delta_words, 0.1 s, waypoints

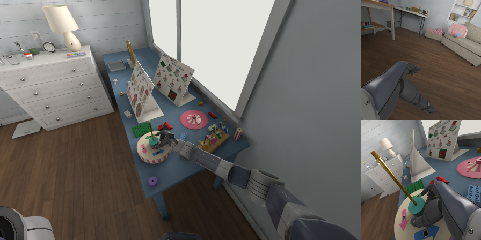R -137 636 471, -86 50 6, 8 1 100, 48, tips 15 4 124, 15 89 126, 6 44 73, -10 42 63, -22 39 56. L -436 843 -44, -64 65 41, 54 0 84, 96, tips 15 12 123, 21 -106 124, 4 -106 125, -13 -107 122, -28 -104 102. Base. Head 3 45. Camera 1471, 0 71 71, 100 0 0

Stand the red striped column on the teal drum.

R right 64 up 45 cw 5 tipright 1 close 1t500501500i500501500m500499501r500499502l501500502 L right 1 tipaway 0 B500499500
